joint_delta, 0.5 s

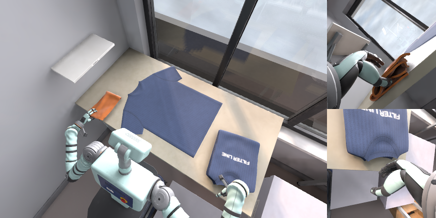R joints -57 80 94 115 158 -141 104, 272 -502 131, -50 34 -80, 55 -59 -59, 43, tips 13 12 104, 18 67 105, 3 67 105. L joints -25 20 63 131 126 -50 -38, 325 494 41, 76 -5 -64, -64 5 -77, 45, tips 13 -12 105, 18 -68 105, 4 -70 105. Torso joints 89. Base. Camera 140 -255 1151, 38 25 -89, 50 -87 -3

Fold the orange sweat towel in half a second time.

R500500500500500500500499t500500500m500500500 L500488501495514487486472t501480496i500516497m500511498 B500500500
